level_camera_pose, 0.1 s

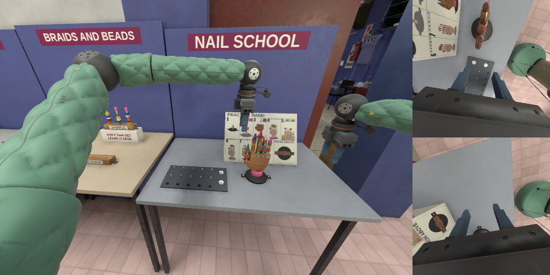R 512 340 520, 0 100 0, -11 0 -99, 53. L 158 233 592, 0 100 0, -8 0 -100, 50. Camera 522, 0 44 90, 100 0 0
R628585380500600500489500401053 L540558398500600500492500400050

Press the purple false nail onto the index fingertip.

L528556396499600500492500400050
